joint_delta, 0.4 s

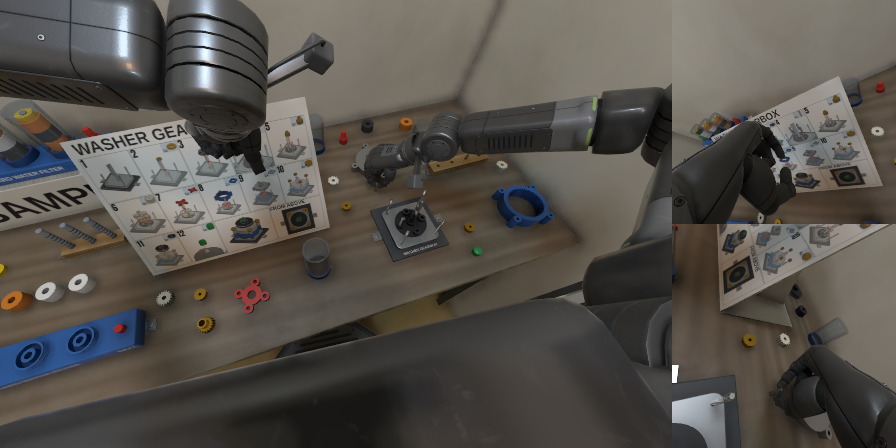R joints 97 56 -124 105 82 -24 -4, 465 -212 35, 7 -5 -100, 58 81 0, 0, tips 15 37 124, 16 56 126, 6 44 71, -10 41 63, -21 39 56. L joints 118 22 -98 124 81 -99 123, 379 58 263, 0 -1 -100, -91 -42 0, 6, tips 17 -32 106, 18 -62 108, 6 -44 75, -10 -40 66, -22 -39 59. Torso joints 312. Base. Head -12 59. Camera 71 -16 566, 48 -11 -87, -21 -98 0

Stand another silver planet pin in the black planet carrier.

R526514512517526470486500t501504499i501496499m500500500r500500500l500500500 L500500500500500500500499t500500500i500500500m500500500r500500500l501500500 B500500500
